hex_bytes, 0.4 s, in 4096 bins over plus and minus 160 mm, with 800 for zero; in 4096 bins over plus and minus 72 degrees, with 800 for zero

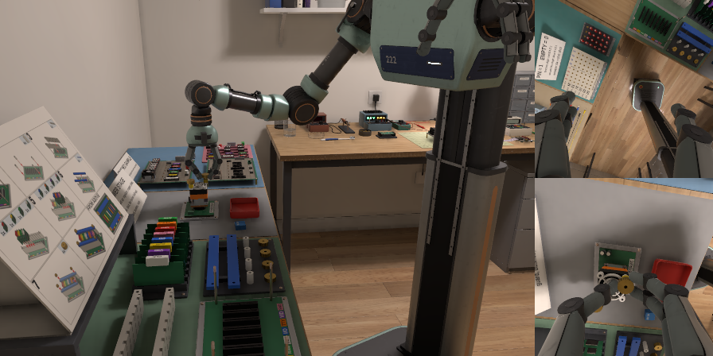R -187 413 1227, 0 100 0, 96 0 28, 13, tips 0 -15 146, 12 15 147, -12 15 146. L 271 31 625, 0 100 0, -48 0 88, 126, tips 0 75 145, 12 -74 147, -12 -74 147. Base. Camera 526, 0 33 94, 100 0 0

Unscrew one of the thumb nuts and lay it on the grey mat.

7FE8047FD7FF7FD989D1780078A81280086A80F80086980E800800800800800800000800800800800800800800800800800800800
